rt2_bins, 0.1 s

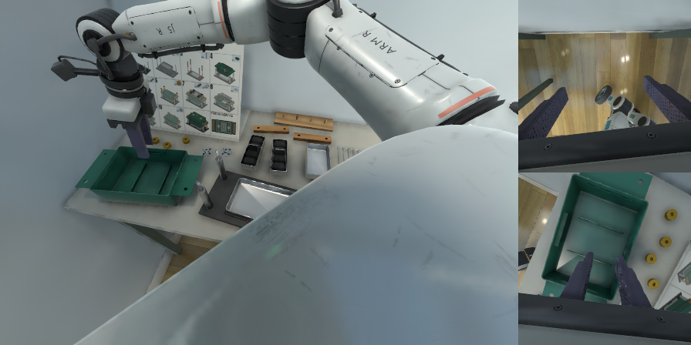R 585 5 927, 11 22 -97, 87 -50 -1, 38. L 300 470 1014, 0 0 -100, 77 -64 0, 128. Base. Head -36 55. Camera 128 -42 1294, 46 -34 -82, -59 -81 0

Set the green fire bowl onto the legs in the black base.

0 139 127 123 126 131 119 179 128 128 128 128 128 128 0 128 128 128 128 128
